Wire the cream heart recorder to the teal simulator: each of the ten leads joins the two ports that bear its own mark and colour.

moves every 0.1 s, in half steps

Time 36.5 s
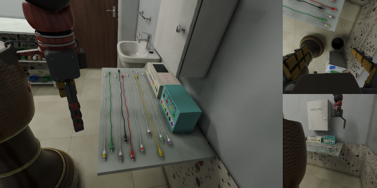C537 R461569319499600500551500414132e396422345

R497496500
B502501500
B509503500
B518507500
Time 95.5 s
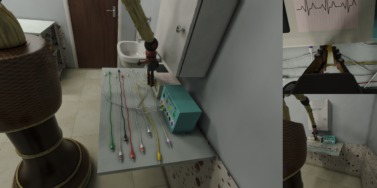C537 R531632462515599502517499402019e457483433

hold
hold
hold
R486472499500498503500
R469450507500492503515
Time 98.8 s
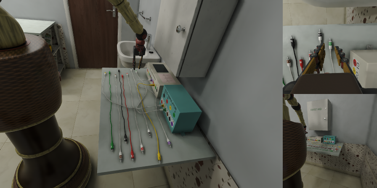C537 R504633526497599513598500521033e445498463

R500540490502502499500
R499532493
R499522496
R500514497
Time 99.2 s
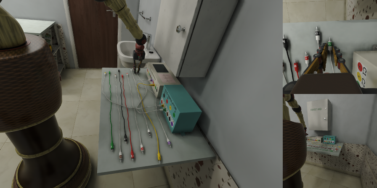C537 R505642525497599514598500520019e446504463

R499506498
R499502498500500500481
hold
hold
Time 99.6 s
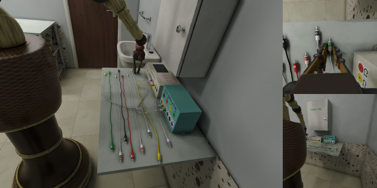C537 R505643525497599513598500520019e446506463

hold
hold
R500500497
hold
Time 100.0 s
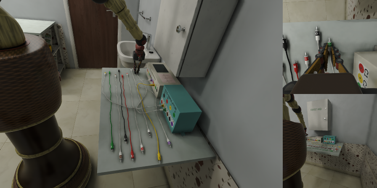C537 R505643525497599513598500520011e446506463

hold
hold
hold
R501476492502502499500
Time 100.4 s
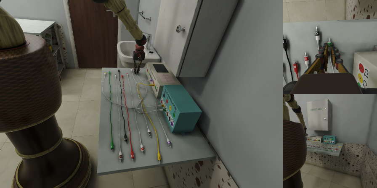C537 R505643525497599513598500520011e446506463

R505450483502510499500
R509430470502534499500
R509432454498562501500
R511452447500582503500
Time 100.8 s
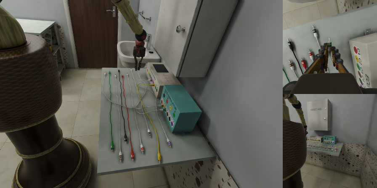C537 R506632518502599514600499490011e445492460

R514470447500592503500
R512484449498594501500
R514482450498594501500
R514480450498594501500
